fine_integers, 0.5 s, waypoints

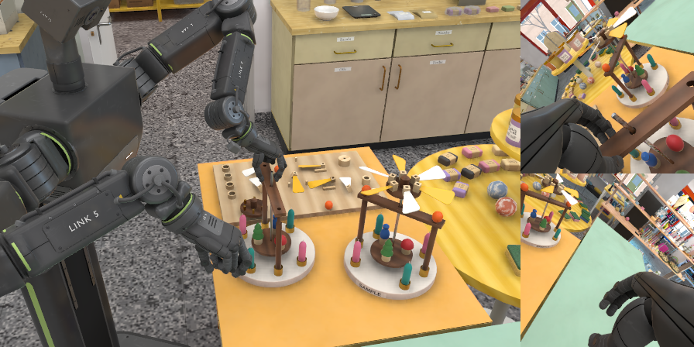R 454 -251 334, 0 0 -100, 99 17 0, 30, tips 12 18 104, 20 61 105, 6 60 105, -8 34 55, -18 33 50. L 423 173 228, 1 -1 -100, -90 -44 -1, 21, tips 12 -23 104, 20 -57 105, 5 -57 105, -9 -36 47, -19 -35 43. Base. Camera 668 -802 909, -22 80 -56, 97 26 -1
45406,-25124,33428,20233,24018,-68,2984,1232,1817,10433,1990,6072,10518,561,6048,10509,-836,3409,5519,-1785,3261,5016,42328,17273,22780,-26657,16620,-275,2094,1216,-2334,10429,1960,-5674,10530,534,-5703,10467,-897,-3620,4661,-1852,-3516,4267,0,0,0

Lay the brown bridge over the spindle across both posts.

45412,-25130,33408,20235,24021,-74,3000,1236,1804,10434,2001,6021,10501,556,6022,10512,-868,3401,5454,-1729,3274,4964,42390,17216,22005,-26620,16676,-235,624,1407,-4029,9928,1865,-4811,10310,452,-4927,10179,-915,-3642,4625,-1818,-3514,4271,-8,11,0
